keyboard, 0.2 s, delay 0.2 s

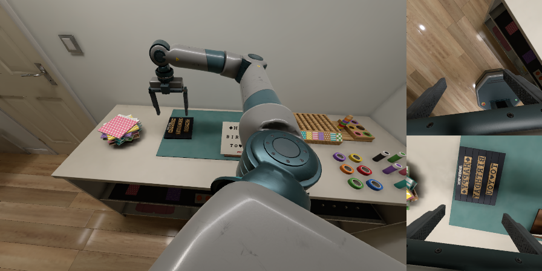R -151 402 548, 0 100 1, 100 0 -2, 128. L -555 326 39, 0 100 0, 57 0 82, 128. Base. Head -55 46. Camera 589, 0 72 70, 100 0 0

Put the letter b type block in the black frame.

esc
